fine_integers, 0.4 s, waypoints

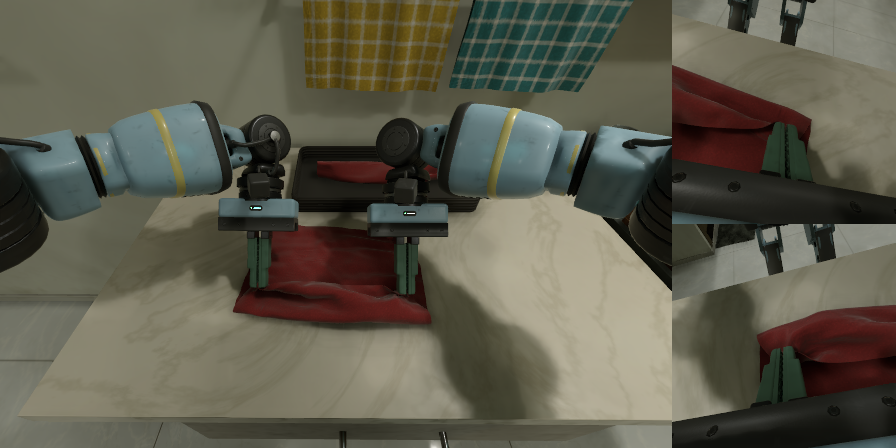R 469 -104 833, -71 0 -70, 1 100 0, 2. L 480 118 833, -71 1 -70, 1 100 1, 2. Base. Head 0 45. Camera 228 0 1203, 71 0 -71, 0 -100 0
46880,-10428,83335,-86,-23500,25,176,48017,11785,83324,-82,-23500,-142,186,0,0,0,12,7840

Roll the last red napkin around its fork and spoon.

46888,-10821,83320,-83,-23500,21,1776,48127,12064,83317,-78,-23499,-139,1786,2,-11,0,10,7840
